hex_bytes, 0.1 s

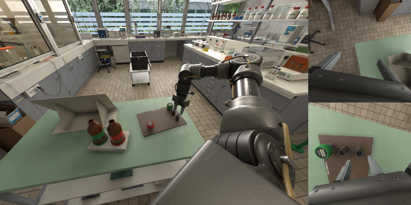R 174 506 541, -1 100 0, 59 1 -81, 48. L -736 267 108, -38 92 9, 24 0 97, 110. Head -39 38. Camera 616, 0 62 78, 100 0 0

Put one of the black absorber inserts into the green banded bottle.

8198028367F38038048FE800800800800800800000800800
